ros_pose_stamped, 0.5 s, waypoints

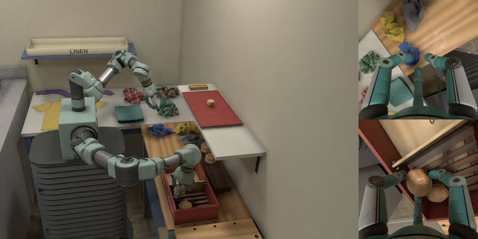R 453 -409 89, -13 21 -97, 45 -86 -24, 52, tips 0 -35 146, 30 16 146, -30 16 146. L 448 159 231, 37 -4 -93, -11 -99 0, 32, tips 0 24 146, 21 -12 146, -20 -12 146. Base. Camera 127 -1621 1156, 22 85 -49, 97 -22 4
right_pose: {position: {x: 0.4530, y: -0.4085, z: 0.0889}, orientation: {x: -0.963, y: -0.240, z: 0.036, w: 0.117}}
right_gripper: {position: 0.0524}
right_thumb: {thumb_x: 0.0000, thumb_y: -0.0345, thumb_z: 0.1459}
right_index: {index_x: 0.0302, index_y: 0.0162, index_z: 0.1463}
right_middle: {middle_x: -0.0299, middle_y: 0.0159, middle_z: 0.1456}
left_pose: {position: {x: 0.4484, y: 0.1595, z: 0.2314}, orientation: {x: 0.980, y: -0.053, z: 0.190, w: 0.011}}
left_gripper: {position: 0.0316}
left_thumb: {thumb_x: 0.0000, thumb_y: 0.0239, thumb_z: 0.1465}
left_index: {index_x: 0.0207, index_y: -0.0116, index_z: 0.1464}
left_middle: {middle_x: -0.0205, middle_y: -0.0122, middle_z: 0.1461}
base: {forward: 0.0000, left: 0.0000, turn_left: 0.000}

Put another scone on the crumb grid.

right_pose: {position: {x: 0.4515, y: -0.4061, z: 0.0529}, orientation: {x: -0.950, y: -0.249, z: 0.056, w: 0.179}}
right_gripper: {position: 0.0383}
right_thumb: {thumb_x: 0.0000, thumb_y: -0.0297, thumb_z: 0.1447}
right_index: {index_x: 0.0249, index_y: 0.0122, index_z: 0.1450}
right_middle: {middle_x: -0.0242, middle_y: 0.0136, middle_z: 0.1442}
left_pose: {position: {x: 0.4486, y: 0.1604, z: 0.2306}, orientation: {x: 0.980, y: -0.053, z: 0.190, w: 0.011}}
left_gripper: {position: 0.0319}
left_thumb: {thumb_x: 0.0000, thumb_y: 0.0238, thumb_z: 0.1461}
left_index: {index_x: 0.0208, index_y: -0.0116, index_z: 0.1463}
left_middle: {middle_x: -0.0208, middle_y: -0.0123, middle_z: 0.1462}
base: {forward: -0.0001, left: -0.0002, turn_left: 0.000}
